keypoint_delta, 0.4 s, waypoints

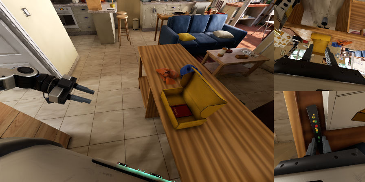R 732 525 -207, 6 97 -25, -97 0 -25, 20. L -210 327 244, 83 56 2, -2 0 100, 40. Base. Head 14 50. Camera 1348, 0 76 64, 100 0 0

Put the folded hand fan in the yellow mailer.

R499437507481500495519500505 L500500500 B500500500 E499499
